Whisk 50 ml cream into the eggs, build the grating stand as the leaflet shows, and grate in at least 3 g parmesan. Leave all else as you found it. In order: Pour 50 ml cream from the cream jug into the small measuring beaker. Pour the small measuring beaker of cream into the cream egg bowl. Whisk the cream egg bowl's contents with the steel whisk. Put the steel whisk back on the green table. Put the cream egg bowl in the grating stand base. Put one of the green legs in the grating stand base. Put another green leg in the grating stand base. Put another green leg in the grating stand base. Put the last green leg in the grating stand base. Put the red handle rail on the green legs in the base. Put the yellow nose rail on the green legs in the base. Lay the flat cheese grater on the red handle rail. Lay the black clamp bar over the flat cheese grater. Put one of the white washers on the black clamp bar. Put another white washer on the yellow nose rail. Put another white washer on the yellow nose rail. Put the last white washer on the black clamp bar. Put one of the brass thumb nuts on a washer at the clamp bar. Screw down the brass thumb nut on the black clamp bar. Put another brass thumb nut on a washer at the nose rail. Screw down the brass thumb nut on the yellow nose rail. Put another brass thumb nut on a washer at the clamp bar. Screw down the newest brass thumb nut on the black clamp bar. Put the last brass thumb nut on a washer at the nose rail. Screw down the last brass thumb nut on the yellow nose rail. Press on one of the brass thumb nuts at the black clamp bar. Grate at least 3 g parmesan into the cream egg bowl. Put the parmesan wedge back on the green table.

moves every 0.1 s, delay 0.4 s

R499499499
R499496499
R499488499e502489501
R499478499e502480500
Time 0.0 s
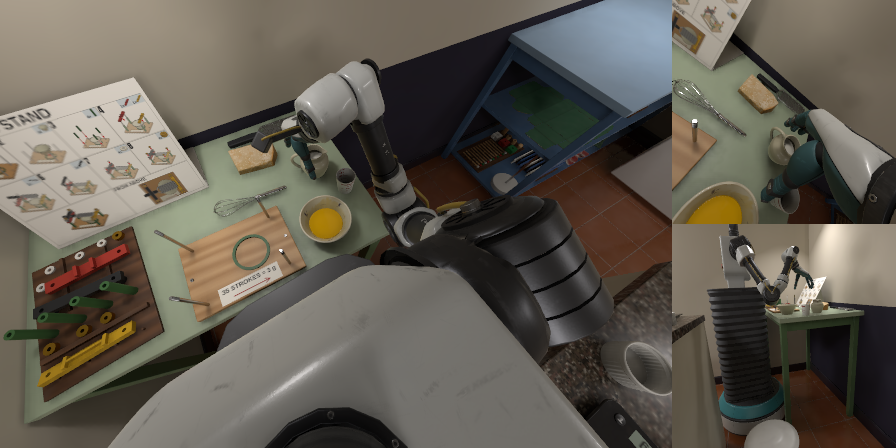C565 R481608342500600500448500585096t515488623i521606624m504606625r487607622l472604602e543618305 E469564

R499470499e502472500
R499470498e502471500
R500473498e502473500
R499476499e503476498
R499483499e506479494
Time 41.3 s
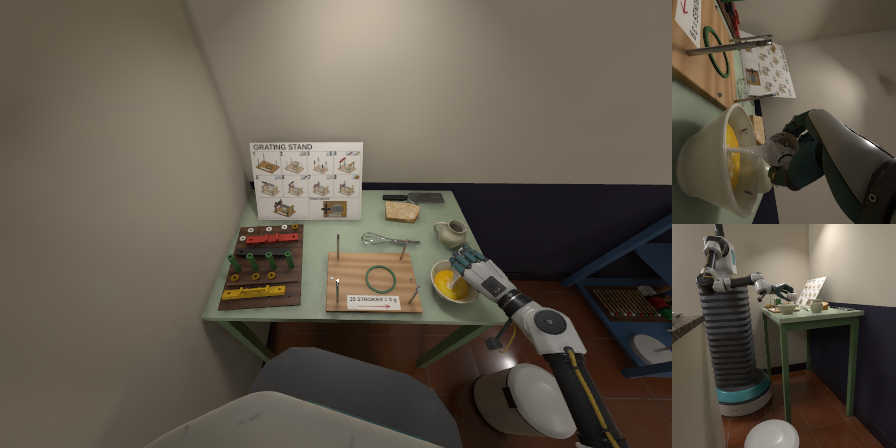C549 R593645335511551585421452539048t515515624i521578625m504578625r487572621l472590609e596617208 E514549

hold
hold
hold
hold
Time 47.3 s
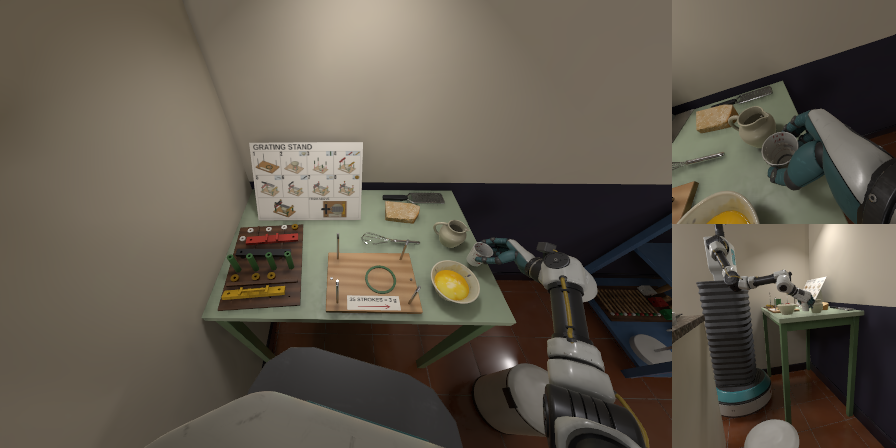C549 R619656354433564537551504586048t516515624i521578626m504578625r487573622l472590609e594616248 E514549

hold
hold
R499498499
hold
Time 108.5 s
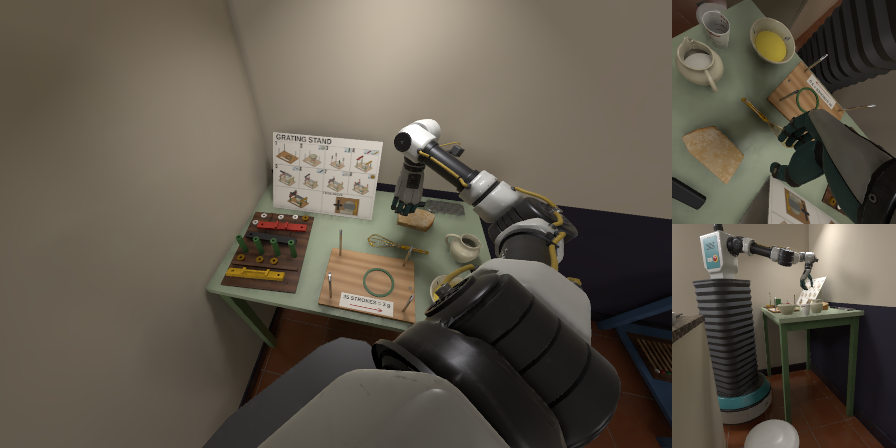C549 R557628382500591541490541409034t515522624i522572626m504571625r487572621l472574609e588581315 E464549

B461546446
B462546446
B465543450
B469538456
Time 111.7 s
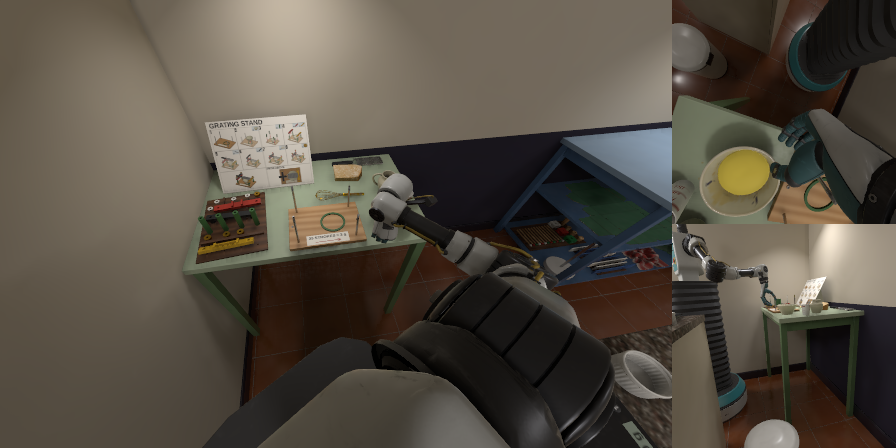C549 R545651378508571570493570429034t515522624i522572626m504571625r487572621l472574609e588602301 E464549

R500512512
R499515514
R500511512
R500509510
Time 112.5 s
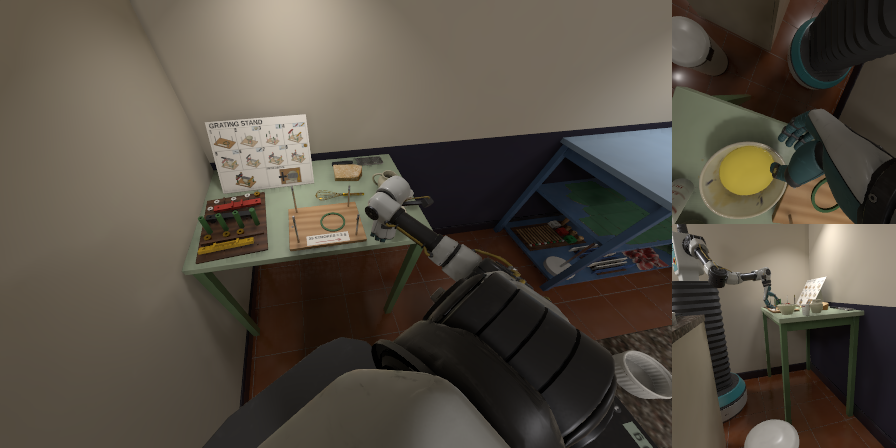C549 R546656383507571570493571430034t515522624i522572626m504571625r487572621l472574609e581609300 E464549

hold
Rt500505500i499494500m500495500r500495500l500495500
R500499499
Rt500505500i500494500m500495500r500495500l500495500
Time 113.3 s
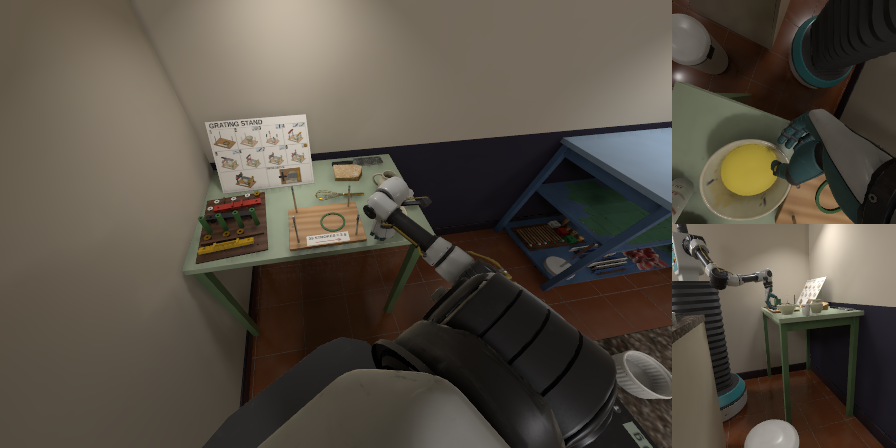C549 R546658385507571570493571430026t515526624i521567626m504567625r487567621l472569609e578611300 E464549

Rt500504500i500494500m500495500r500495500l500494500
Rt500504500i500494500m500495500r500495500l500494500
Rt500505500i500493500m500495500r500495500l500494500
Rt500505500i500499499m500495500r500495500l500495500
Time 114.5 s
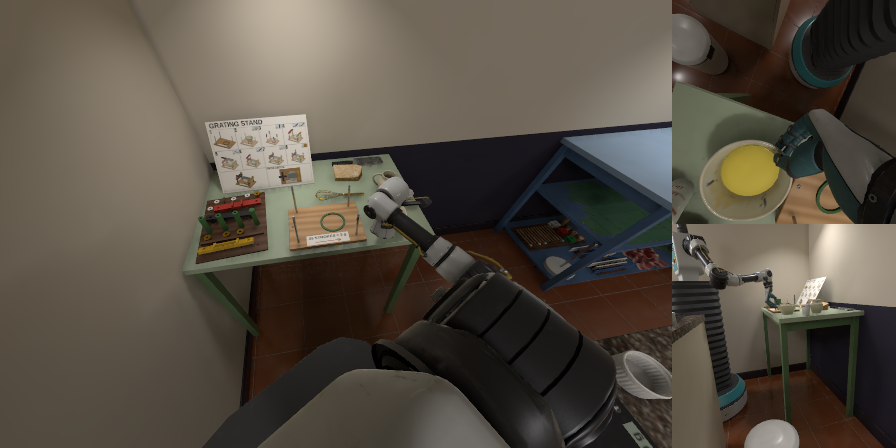C549 R546658385508571570493571430000t516537624i522554626m504551624r487548622l472550610e578611300 E464549

hold
hold
hold
hold
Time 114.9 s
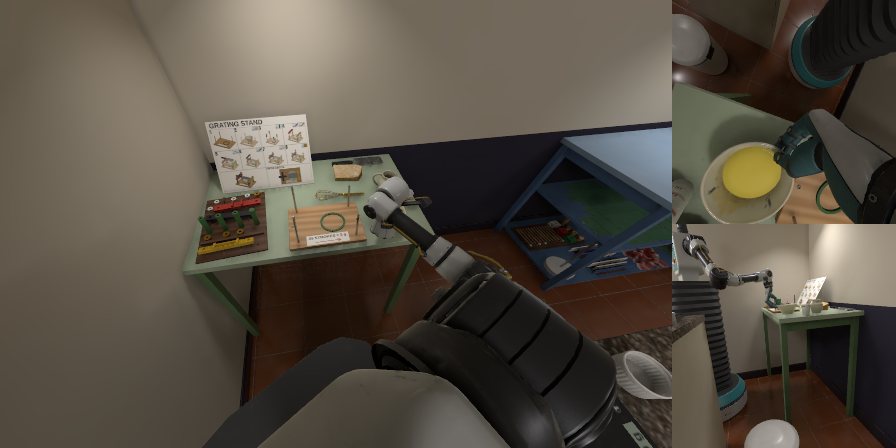C549 R546658385507571570493570429000t516539624i522553626m505551623r487547622l472549610e578611300 E464549

R498491498503499499500
R498484498506499499500
R499478498508500499500
R499478499508500499500m500491496r501495497
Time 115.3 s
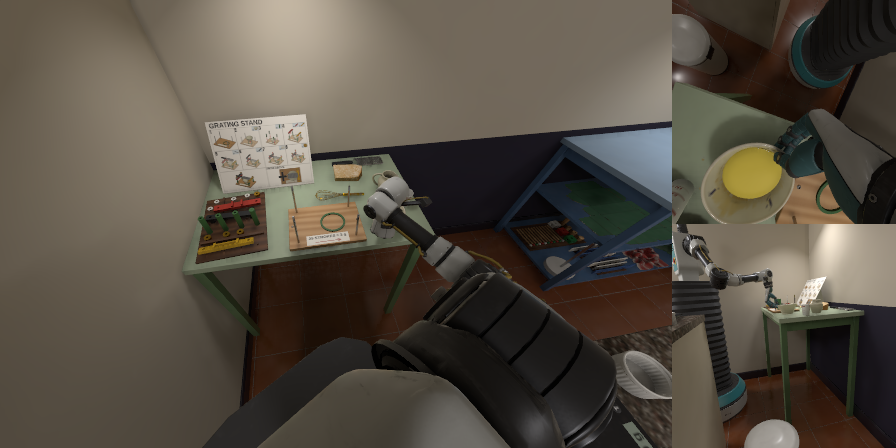C549 R546658385507571570493570429000t516539624i522553626m504551623r487547622l472549610e578611300 E464549

R499484499506500499500
hold
R499495499
Rr501498499
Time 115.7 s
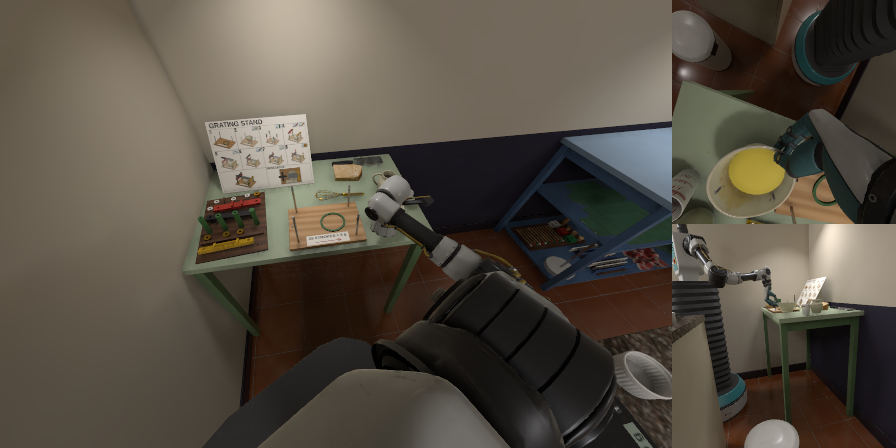C549 R546652385508566575494575435000t516538624i522553626m504552623r487547622l472549610e582607300 E464549

R499497499
hold
R499498499502500500500
hold
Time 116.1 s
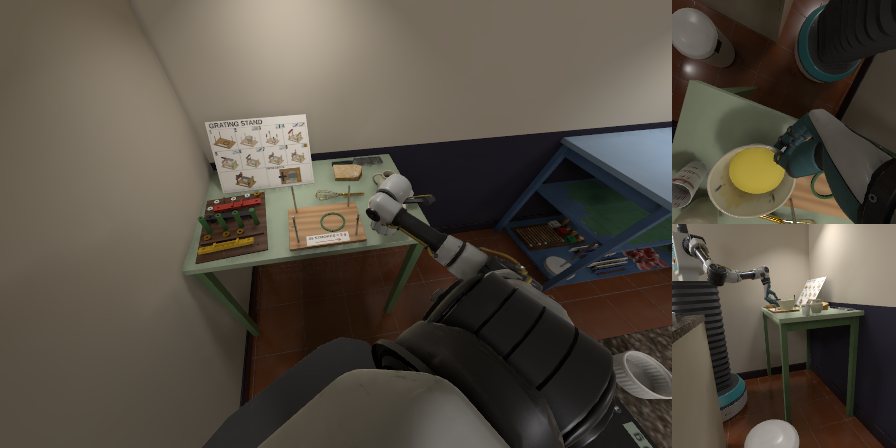C549 R546651385508564576494577436000t516538624i522553626m503551623r487546621l472549610e583607300 E464549

R500498500
hold
hold
hold
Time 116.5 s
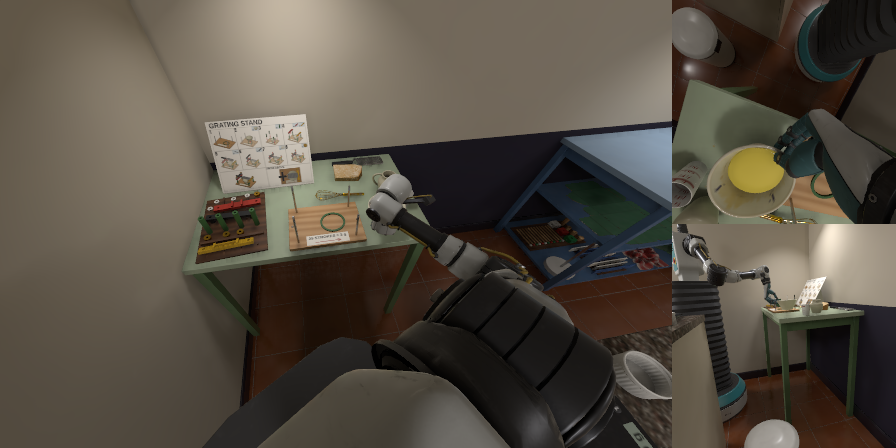C549 R546651385508564577494577437000t516538624i522553626m503551623r487546621l472549610e584606300 E464549

R497488497501499499500
R495479495
R491469493501498498500
R489465492501497498500t503535481m502491495
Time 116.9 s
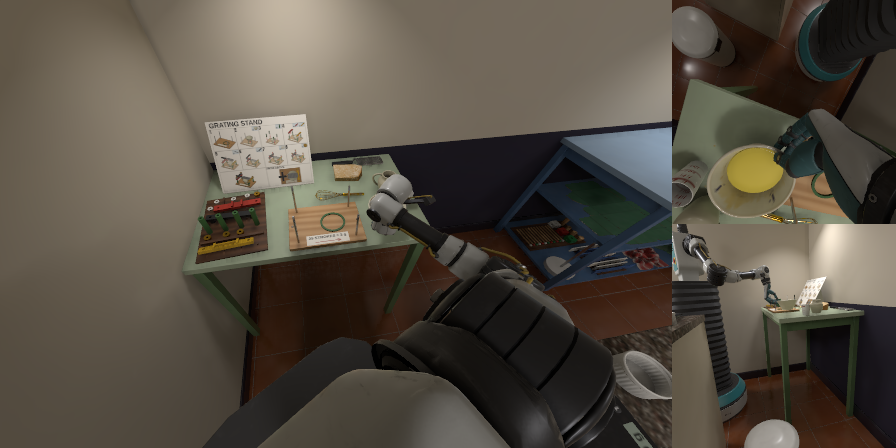C549 R546651385508564577494577437000t516538624i522553626m503551623r487546621l472549610e584606300 E464549

R486462491501497498500
R486461490501497499500
R485461489501497499500
R485460489501497498500
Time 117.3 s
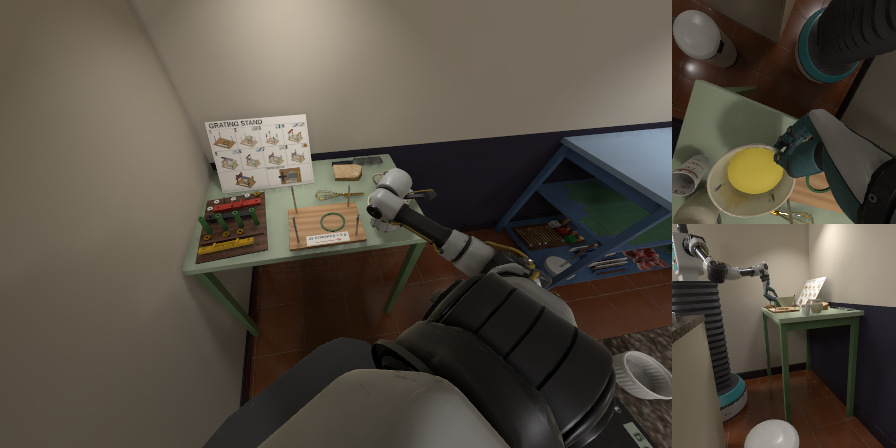C549 R544644383507564577496577436000t516538624i522553626m503551624r487546621l472549610e586603301 E464549

R484460489501497498500
R485463490501496498500
R489474493
hold
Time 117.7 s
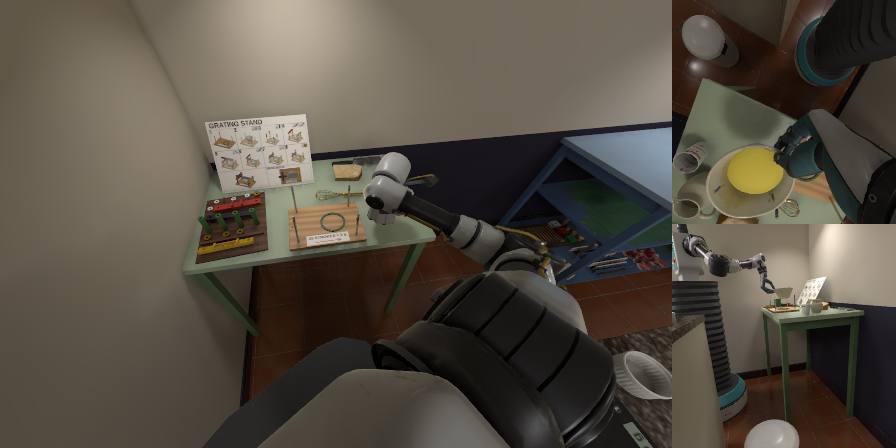C549 R539630380505564577500577436000t516538624i522553626m505552624r487546621l472549610e589595306 E464549

hold
hold
hold
hold
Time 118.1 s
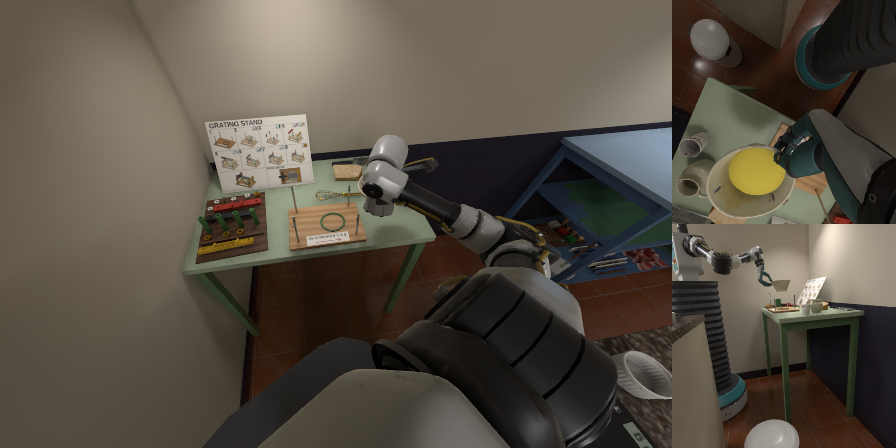C549 R535619377503564577504577436000t516538624i522553626m505552624r487546621l472549610e587593310 E464549

hold
R496497499
hold
hold
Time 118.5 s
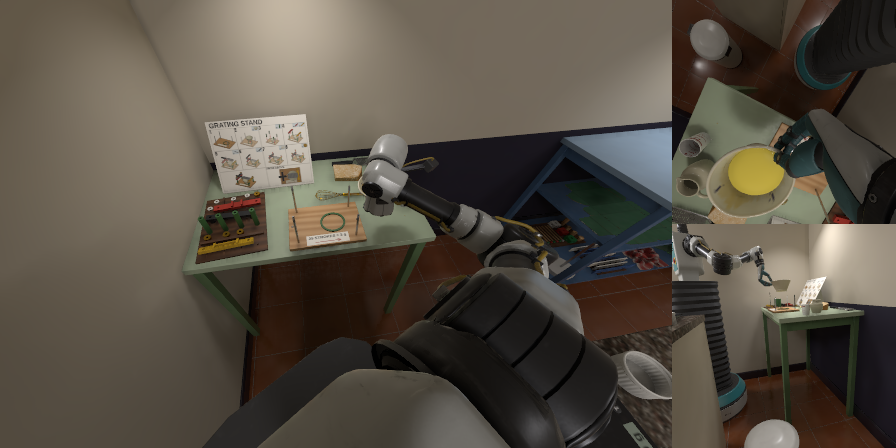C549 R535619377503564577504577436000t516538624i522553626m505552624r487546621l472549610e587593310 E464549

hold
B501500501
B507499508
B517498521
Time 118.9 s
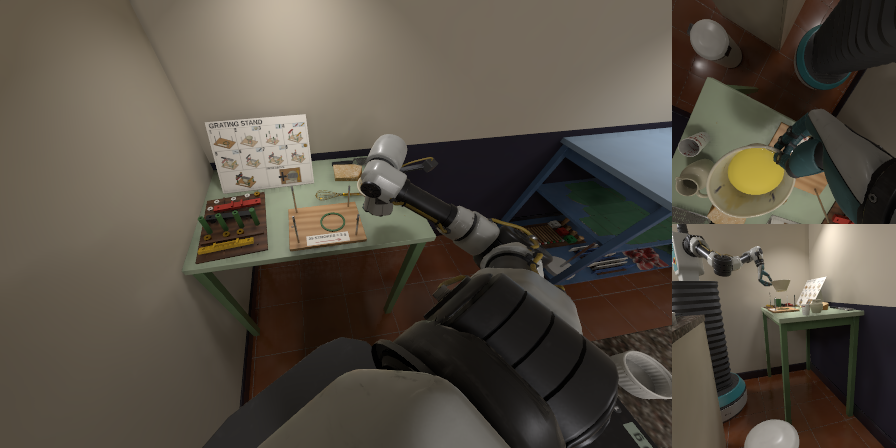C549 R534619377503564577504577436000t516538624i522553626m505552624r487546621l472549610e586595310 E464549

B529497535
R494500505500500499500 B537497545
B541497548
B538497545
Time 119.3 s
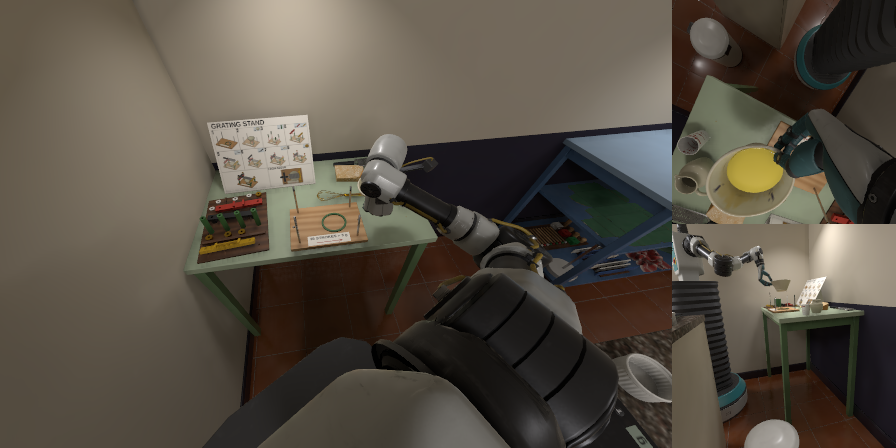C549 R534618377503563577504577437000t516538624i522553626m505552624r487546621l472549610e586595310 E464549

B530497536
Ri497475488m500489494 B517498521
hold
hold
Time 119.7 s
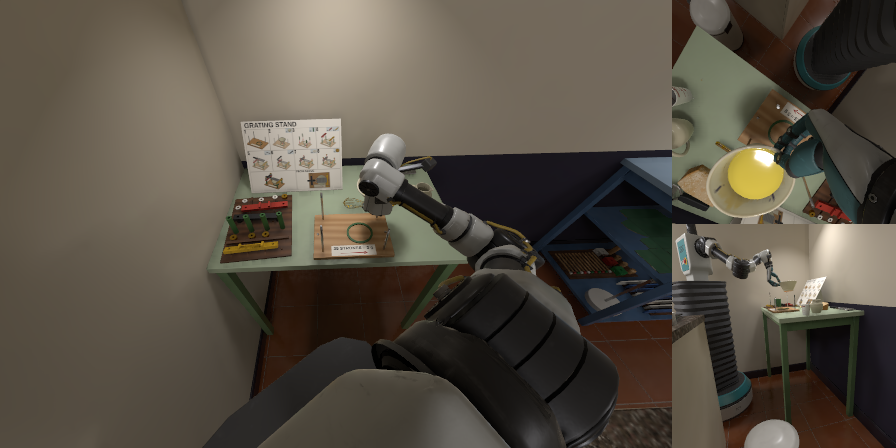C549 R534619376503564576504576435000t516538624i522553626m505552624r487546621l472549610e584596308 E464549

hold
hold
Ri499474487m503490494r500499500
hold
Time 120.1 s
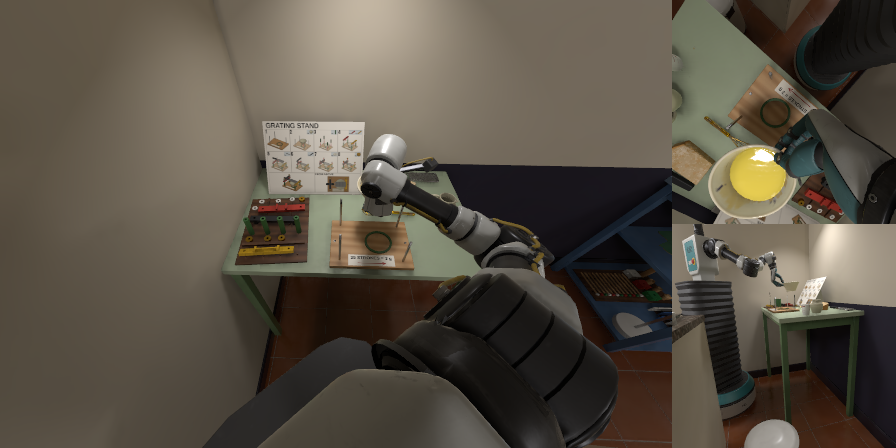C549 R535619375504564577504577436000t516538624i520554626m502551623r488545620l472549610e587594309 E464549

hold
hold
hold
hold
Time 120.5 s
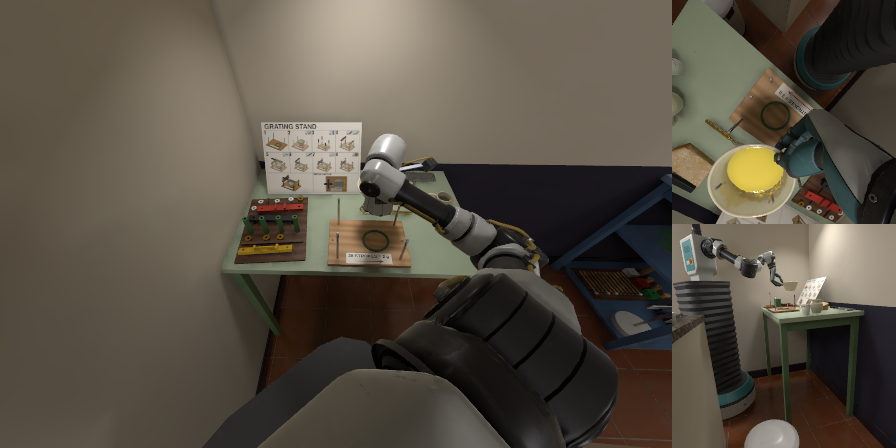C549 R534619377503564577504577436000t516538624i520553626m503551623r487545621l472549610e585596310 E464549

hold
Rt502535481
hold
hold
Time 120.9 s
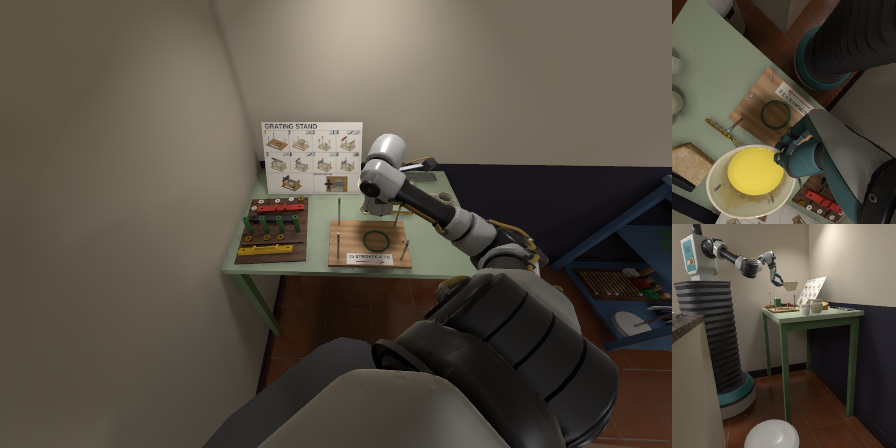C549 R534619377503564577504577436000t516538624i520553626m505551623r487546621l472549610e585596310 E464549

R497511490502502500500
R496525481502505501500
R495536474502506501500
R496536473502506502500
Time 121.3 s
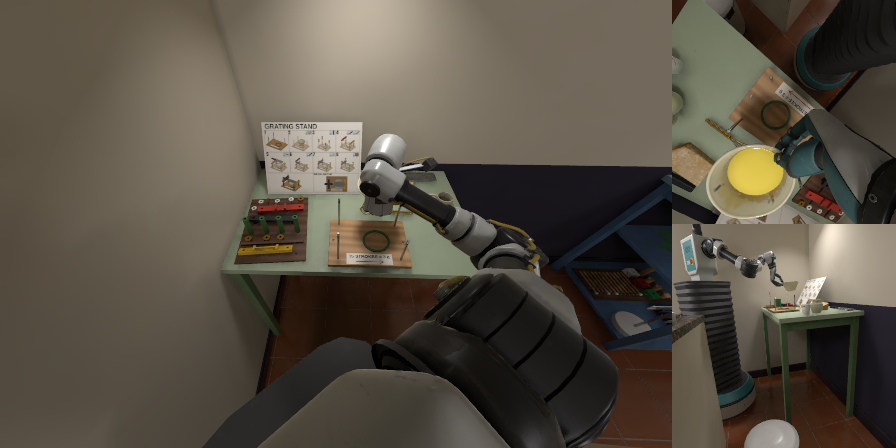C549 R534619377503564577504577436000t516538624i520553626m505551623r487546621l472549610e585596310 E464549

R496535473502506502500
R497534474502506502500
R496532476502506502500
R497528479502505502500
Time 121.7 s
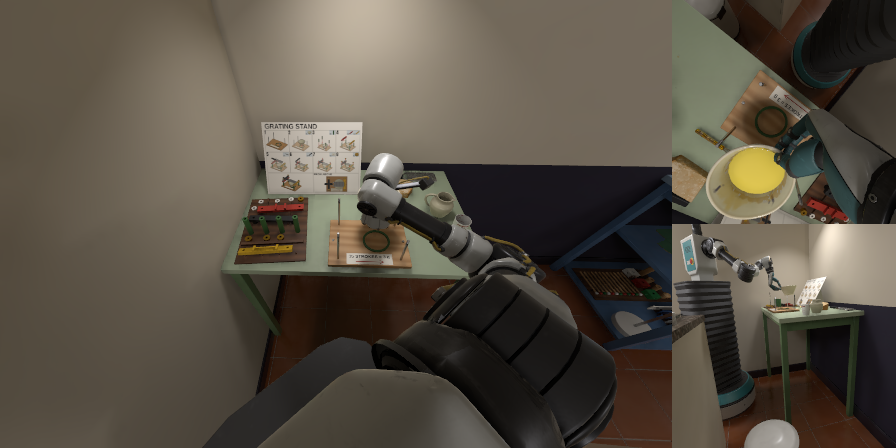C549 R534629370507563577500577437000t515538624i520553626m505551623r487546621l472549610e584602304 E464549

R497523484501505502500
R498517489501504501500
R498510495
hold
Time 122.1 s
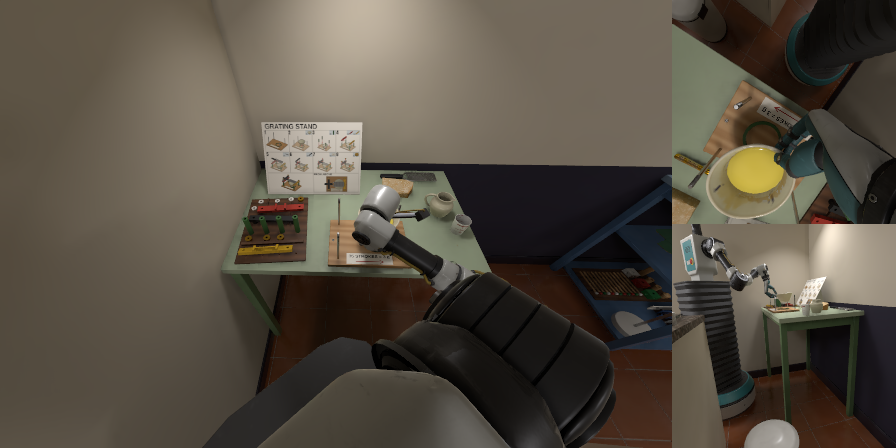C549 R533643361511563577492578438000t515538624i520553626m505552623r487546621l472549610e579617288 E464549

hold
hold
hold
hold
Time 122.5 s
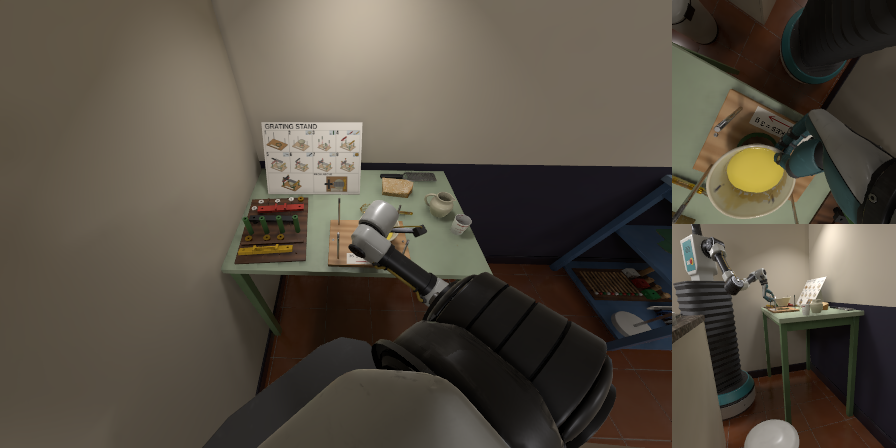C549 R533649358513563577488578438000t515538624i520553626m505552623r487546621l472549610e577621283 E464549

hold
R499497499
hold
hold
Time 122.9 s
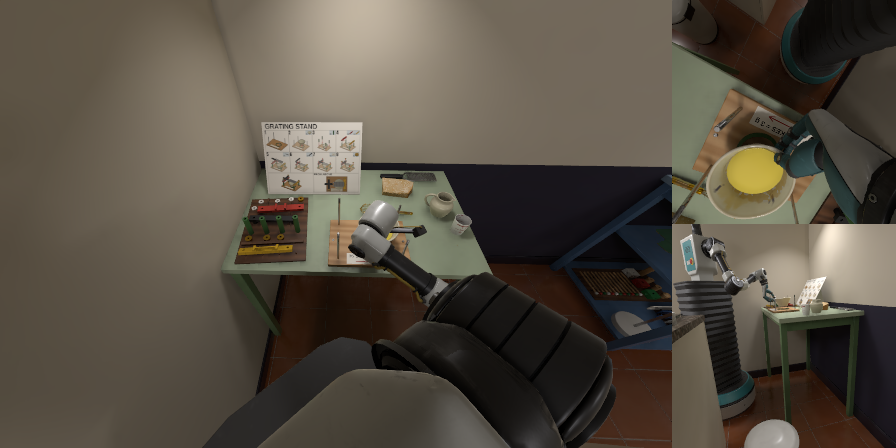C549 R533649358513563577488578438000t515538624i520553626m505552623r487546621l472549610e576621283 E464549

hold
R499501499501500500500
R500505498500500501500
R500508498
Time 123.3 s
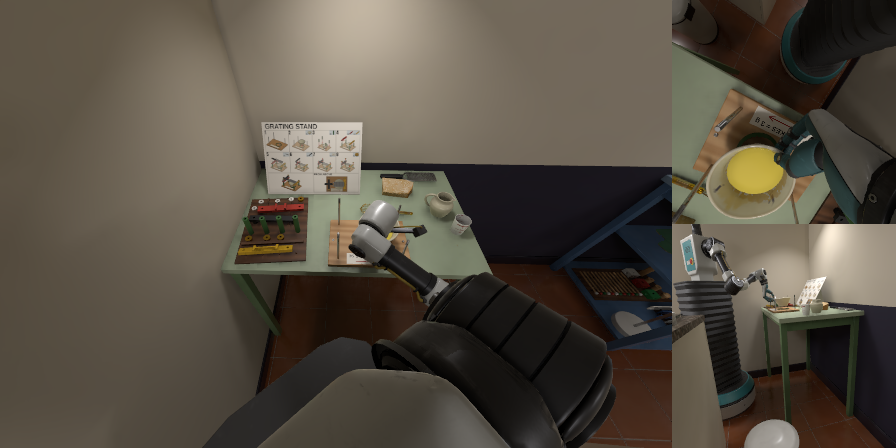C549 R533649358513563577488578438000t515538624i520553626m505552623r487546621l472549610e577620283 E464549

R500507498501500501500
R499504499
hold
hold
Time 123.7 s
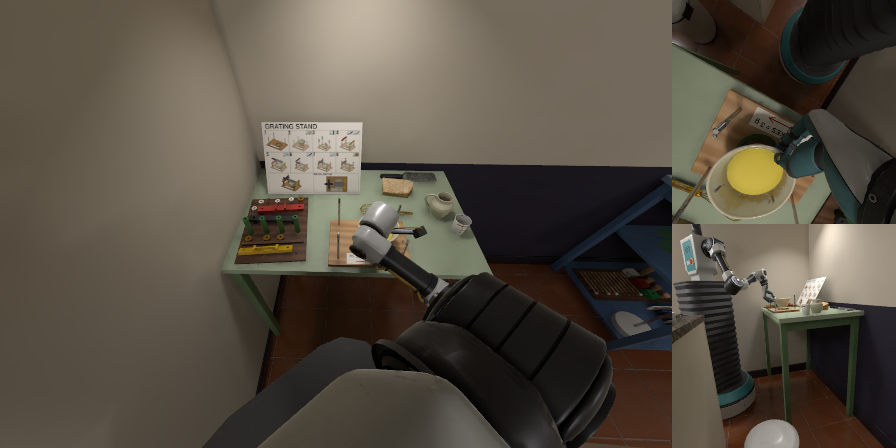C549 R534650358513564576488577438000t515538624i520553626m505552623r487546621l472549610e577620283 E464549

hold
R499498499
R499500499
R499502499
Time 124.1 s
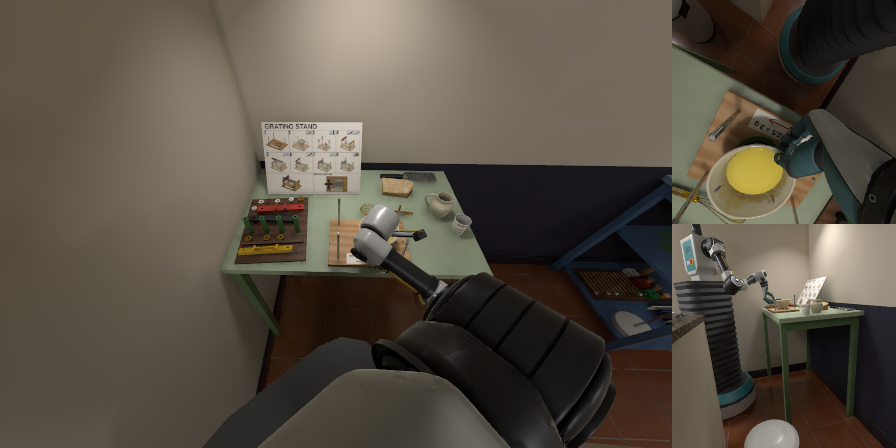C549 R534652358512563576487577438000t515538624i520553626m505552623r487546621l472549610e578620281 E464549

R499504499
R499504499
R498502499
R498500499
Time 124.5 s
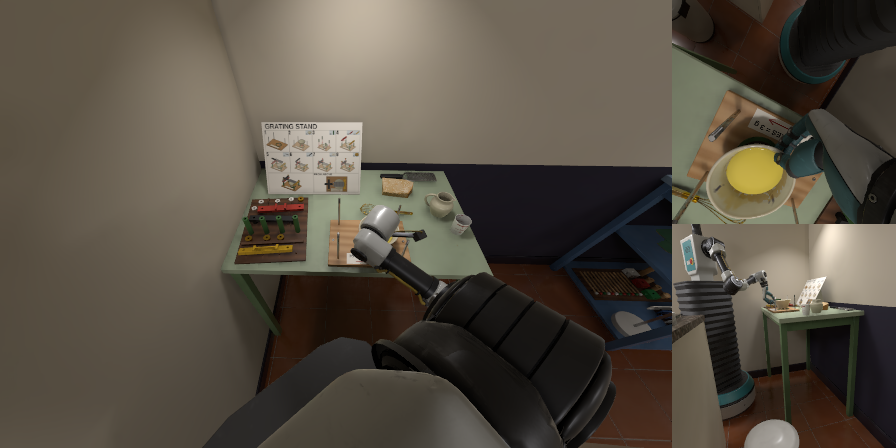C549 R534653358512563576487577438000t515538624i520553626m505552623r487546621l472549610e578620281 E464549

hold
hold
R499499500499500500500t501518493i499487495m500495497r501500500
Rt501500500i500500501m500499500r500499500
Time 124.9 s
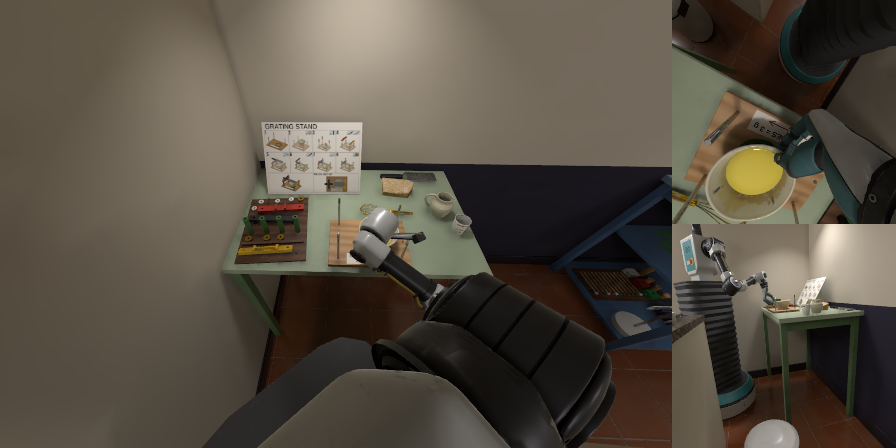C549 R534655358512563576487577438000t515538624i520553626m505551623r487546621l472549610e577621280 E464549

R499499500500500500500t500498500i500502500m500502500r500502500l500502500
Rt500497499i500505500m500505500r499505500l500505500
Rt500492499i500514500m500512501r499517500l500513500
Rt500485499i500517499m500516502r499526502l500523500
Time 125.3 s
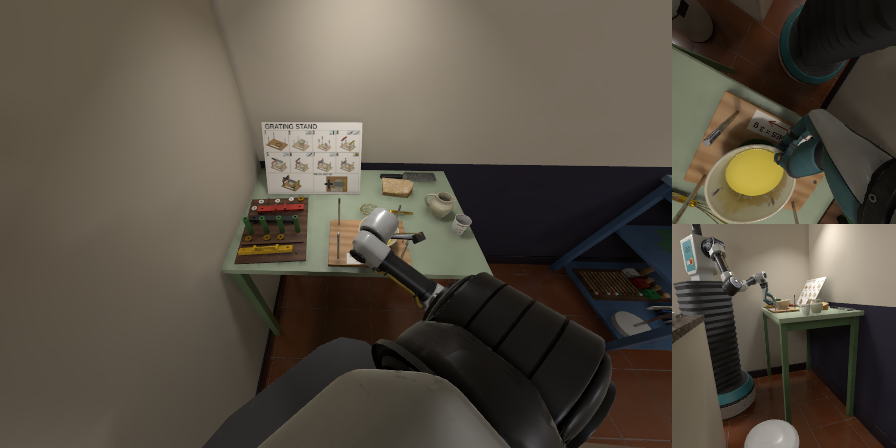C549 R534655358512564576487577437000t515538624i520553626m504551623r487546621l472549610e577622280 E464549

Rt500485499i501514499m500514502r500519501l499517500
Rt500493500i501507499m500509501r501510500l500511499
Rt500500501i501502500
Rt500504501r501501499l501502500
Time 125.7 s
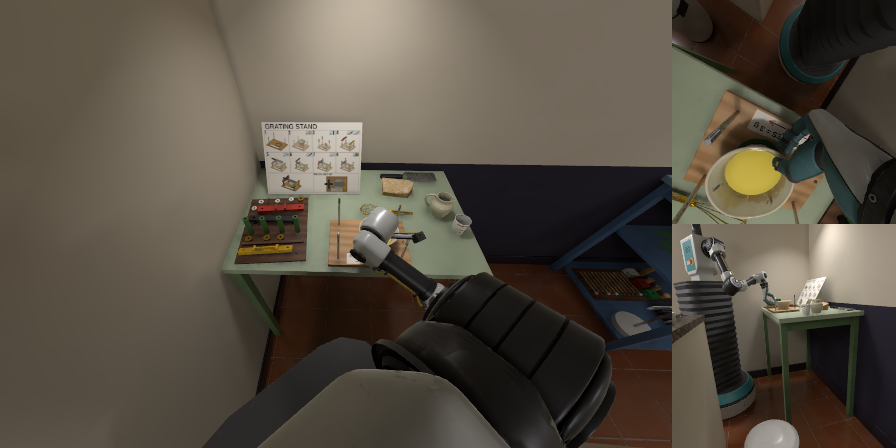C549 R534655358512564576487577438021t515527624i520565626m504562624r486561622l472562610e577621280 E464549

hold
hold
R497483488
R495470479
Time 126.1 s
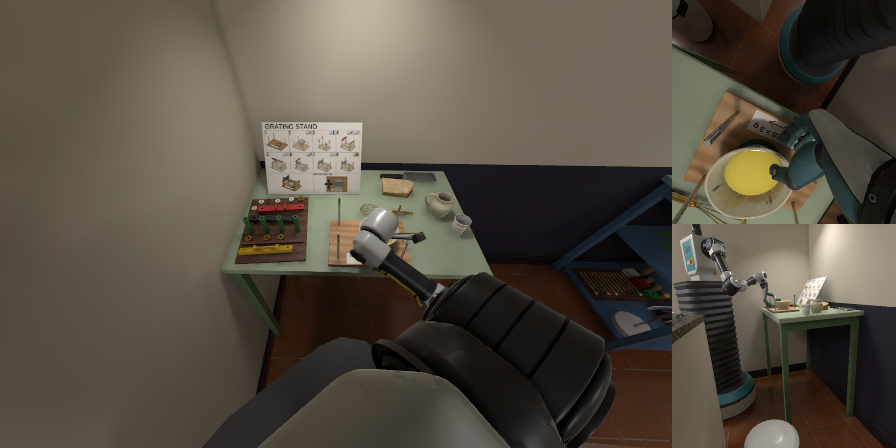C549 R534655358512564576487577438036t515520624i521572625m504571625r487571622l472573609e577621280 E464549

R495472480
R497486490
hold
hold
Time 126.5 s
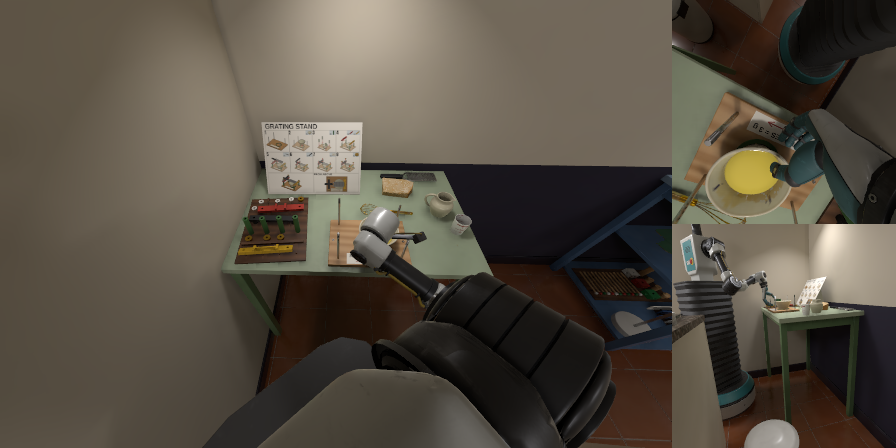C549 R533650354512563576487577438034t515522624i521572625m504571625r488572621l472574609e580620280 E464549

hold
hold
hold
R498500500
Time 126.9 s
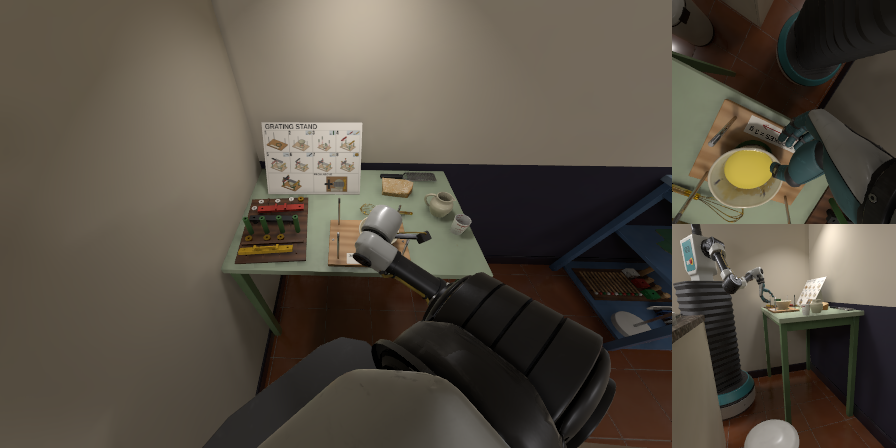C549 R533647352512564576487577438034t515522624i521572625m504571625r488572621l472574609e581618281 E464549

hold
hold
hold
hold
